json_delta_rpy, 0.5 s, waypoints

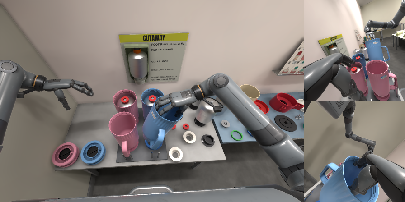R 428 -95 381, -5 43 -90, -12 89 43, 87, tips 19 1 126, 29 102 125, 6 106 124, -18 105 122. L 502 306 407, -20 -39 -90, -49 84 -25, 96, tips 17 13 122, 29 -106 123, 6 -107 125, -18 -107 121. Base. Camera 125 -4 869, 61 -3 -79, -5 -100 0

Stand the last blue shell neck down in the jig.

{"right": {"position": {"x": 4.9, "y": 51.9, "z": -47.4}, "rotation": {"roll": -17.0, "pitch": -2.8, "yaw": 6.6}, "grip": 1.00, "thumb": {"thumb_x": 9.0, "thumb_y": -42.8, "thumb_z": -20.0}, "index": {"index_x": 0.2, "index_y": 3.6, "index_z": -1.1}, "middle": {"middle_x": 0.0, "middle_y": 18.9, "middle_z": -5.9}, "ring": {"ring_x": -3.0, "ring_y": 33.8, "ring_z": -19.0}}, "left": {"position": {"x": -21.8, "y": 63.4, "z": -18.4}, "rotation": {"roll": 17.2, "pitch": -9.1, "yaw": -7.7}, "thumb": {"thumb_x": 0.5, "thumb_y": -0.2, "thumb_z": -0.3}, "index": {"index_x": -0.3, "index_y": 0.0, "index_z": 0.1}, "middle": {"middle_x": 0.0, "middle_y": -0.2, "middle_z": 0.0}, "ring": {"ring_x": 0.2, "ring_y": -0.2, "ring_z": -0.1}}}
